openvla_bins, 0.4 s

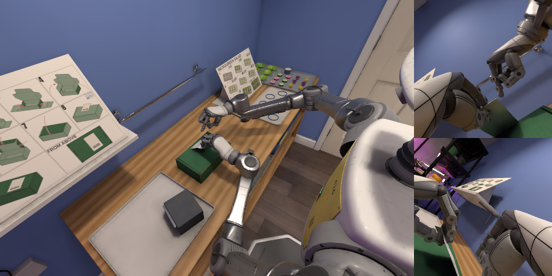R -21 -45 927, -58 73 36, -73 -27 -63, 0, tips 23 48 87, 19 51 134, 7 47 80, -11 43 72. L 1 24 884, -63 3 77, 47 81 35, 0, tips 18 -48 133, 25 -60 135, 6 -62 134, -11 -57 131. Base. Camera 762, -5 -72 -69

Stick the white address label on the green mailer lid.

112 152 123 128 128 128 0 128 128 128 128 128 128 128 128 128 128 128 128 137 142 132 128 128 128 0 128 128 128 128 128 128 128 128 128 128 128 128 128 128 128
